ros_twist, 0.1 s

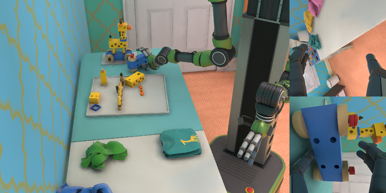R 54 -685 71, -20 -97 -11, -2 -10 99, 94, tips 0 -59 146, 12 54 147, -12 51 146. L 600 221 178, 75 0 -66, -66 0 -75, 126, tips 0 75 145, 12 -74 147, -12 -74 147. Base. Camera 1478 479 1029, -65 -52 -56, -61 79 -4

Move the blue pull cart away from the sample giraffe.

right_twist: {linear: {x: 0.000, y: 0.000, z: 0.000}, angular: {x: 0.00, y: 0.00, z: 0.00}}
right_gripper: {position: 0.090}
right_thumb: {thumb_x: 0.000, thumb_y: 0.000, thumb_z: 0.000}
right_index: {index_x: 0.000, index_y: -0.016, index_z: 0.000}
right_middle: {middle_x: 0.000, middle_y: -0.018, middle_z: 0.000}
left_twist: {linear: {x: 0.000, y: 0.000, z: 0.000}, angular: {x: 0.00, y: 0.00, z: 0.00}}
left_gripper: {position: 0.126}
left_thumb: {thumb_x: 0.000, thumb_y: 0.000, thumb_z: 0.000}
left_index: {index_x: 0.000, index_y: 0.000, index_z: 0.000}
left_middle: {middle_x: 0.000, middle_y: 0.000, middle_z: 0.000}
cmd_vel: {linear: {x: 0.000, y: 0.000}, angular: {z: 0.00}}
